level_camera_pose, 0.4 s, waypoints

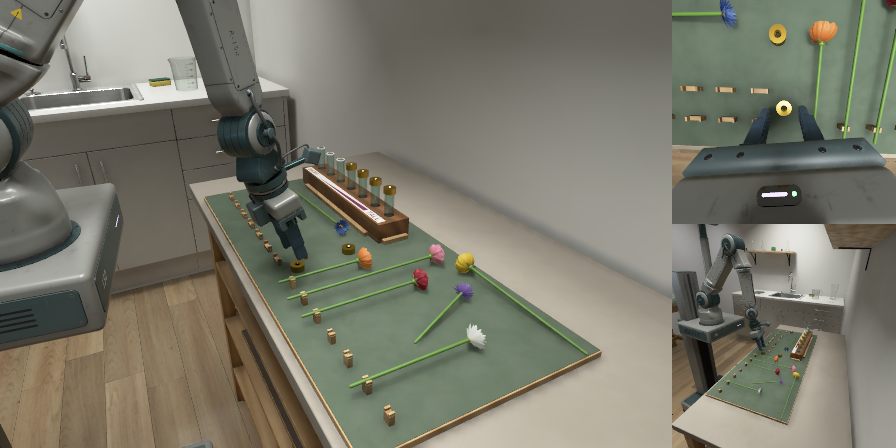R -85 390 708, 24 96 15, 54 0 -84, 41. Base. Camera 1273, -1 44 90, 100 2 0
R479598427524596515554500416041 B500500500

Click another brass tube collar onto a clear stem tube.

R480606428524596515554500416041
